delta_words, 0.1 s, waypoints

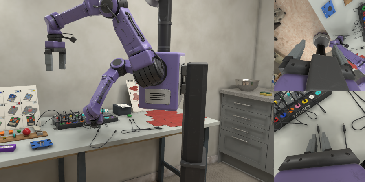R -239 448 1412, 0 65 76, 100 0 0, 19. L -381 74 1134, 0 100 0, 26 0 97, 94. Base. Camera 503, 0 16 99, 100 -1 0

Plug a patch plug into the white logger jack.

R left 3 down 30 away 37 tipaway 8 cw 1 L right 0 B500500500
